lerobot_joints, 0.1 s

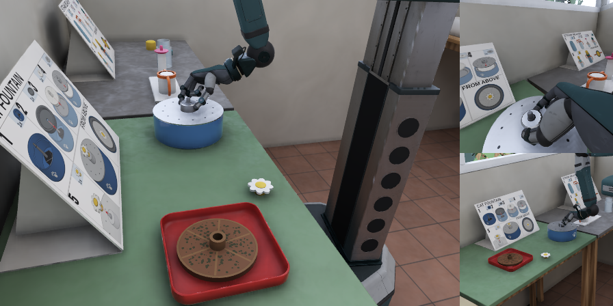R joints -4 84 116 -79 63, 514 70 91, 50 57 -65, 75 -66 0, 24, tips 15 19 124, 15 71 125, 6 45 63. Torso joints 838. Camera 520 976 465, -12 -86 -50, -99 11 4
{"j1.pos": -4.2, "j2.pos": 83.8, "j3.pos": 115.7, "j4.pos": -78.5, "j5.pos": 62.9, "grip.pos": 25, "thumb_x.pos": 14.8, "thumb_y.pos": 19.1, "thumb_z.pos": 124.1, "index_x.pos": 14.7, "index_y.pos": 71.2, "index_z.pos": 125.3, "middle_x.pos": 6.3, "middle_y.pos": 45.0, "middle_z.pos": 63.1, "t1.pos": 838.2}

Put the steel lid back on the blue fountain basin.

{"j1.pos": -4.3, "j2.pos": 84.0, "j3.pos": 115.6, "j4.pos": -79.0, "j5.pos": 63.6, "grip.pos": 27, "thumb_x.pos": 14.8, "thumb_y.pos": 17.1, "thumb_z.pos": 124.1, "index_x.pos": 14.8, "index_y.pos": 73.2, "index_z.pos": 125.3, "middle_x.pos": 6.3, "middle_y.pos": 45.0, "middle_z.pos": 63.1, "t1.pos": 838.2}
